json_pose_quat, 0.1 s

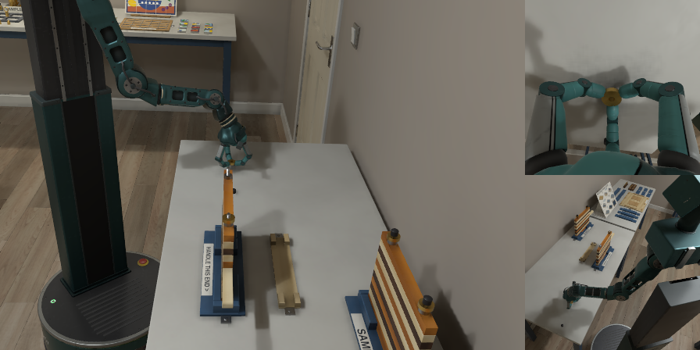R 276 373 14, 0 0 -100, -79 -61 0, 22, tips 0 -20 135, 17 10 136, -16 9 135. Base. Camera 1473 -585 864, -64 59 -50, 65 76 6
{"arm": {"position": [0.276, 0.373, 0.014], "rotation": [0.001, 0.897, -0.441, 0.000], "gripper": 0.022, "thumb": [0.000, -0.020, 0.135], "index": [0.017, 0.010, 0.136], "middle": [-0.016, 0.009, 0.135]}, "base": [0.000, 0.000, 0.000]}

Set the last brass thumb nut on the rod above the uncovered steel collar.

{"arm": {"position": [0.294, 0.370, 0.042], "rotation": [0.001, 0.891, -0.453, 0.000], "gripper": 0.008, "thumb": [0.000, -0.017, 0.133], "index": [0.011, 0.007, 0.133], "middle": [-0.011, 0.007, 0.132]}}
